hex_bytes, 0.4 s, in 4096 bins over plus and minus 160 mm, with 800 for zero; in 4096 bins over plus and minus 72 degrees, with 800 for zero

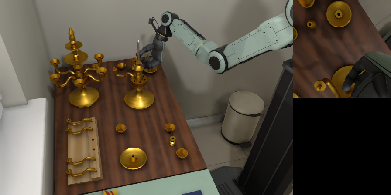R -35 840 1161, -80 40 -46, 37 92 16, 13, tips 23 34 129, 24 79 130, 8 52 89, -13 48 79. Base. Camera 1009, 0 68 74, 100 0 0

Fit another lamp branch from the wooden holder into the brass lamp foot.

7B570881571D6C9726E3F800800800800800800800800800800800800800800800
